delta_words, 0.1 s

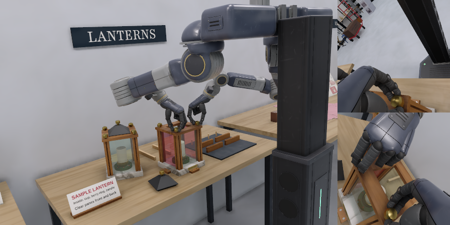R 110 365 1285, 0 100 0, -94 0 34, 16, tips 15 32 124, 23 64 125, 6 62 125, -10 42 56, -22 41 51. L 5 365 1207, 0 100 1, -96 0 27, 17, tips 15 -31 124, 24 -64 125, 7 -62 125, -10 -42 56, -22 -42 51. Base. Camera 591, -2 23 97, 100 8 0

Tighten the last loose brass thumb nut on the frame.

R left 1 cw 25 close 14t503516495i499493498m500493497r500500500l500500500 L right 0 cw 23 close 15t500484495i499508498m499506497r500499499l500500500 B500500500
